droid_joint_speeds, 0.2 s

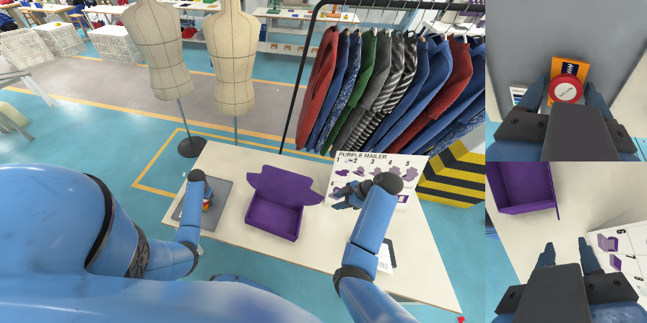R joints 11 20 97 20 -113 -92, 555 -239 198, 11 30 -95, 99 -4 10, 44. L joints 21 4 89 0 -93 -18, 439 356 25, 1 0 -100, 5 -100 0, 71. Torso joints 781. Camera 102 25 882, 59 21 -78, 33 -94 0

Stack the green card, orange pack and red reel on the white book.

[0.00, 0.00, 0.01, 0.00, 0.00, 0.00, 0.53, 0.00, 0.00, -0.09, 0.00, 0.09, 0.00, 0.24, 0.000]
